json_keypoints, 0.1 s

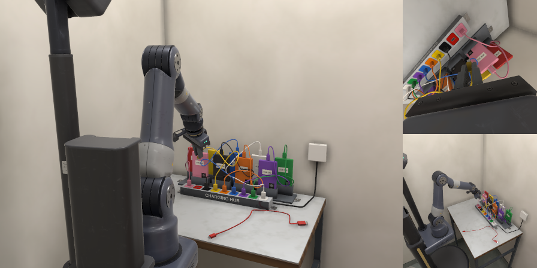R 576 14 179, 52 4 -85, 47 82 33, 12. Base. Camera -804 -391 590, 94 27 -22, 27 -96 -1
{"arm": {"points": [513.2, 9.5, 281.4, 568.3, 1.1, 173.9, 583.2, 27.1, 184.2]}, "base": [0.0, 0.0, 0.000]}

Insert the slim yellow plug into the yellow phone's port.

{"arm": {"points": [540.6, 7.5, 293.3, 612.5, -7.3, 197.9, 619.1, 11.0, 202.1]}, "base": [-0.1, -0.1, 0.000]}
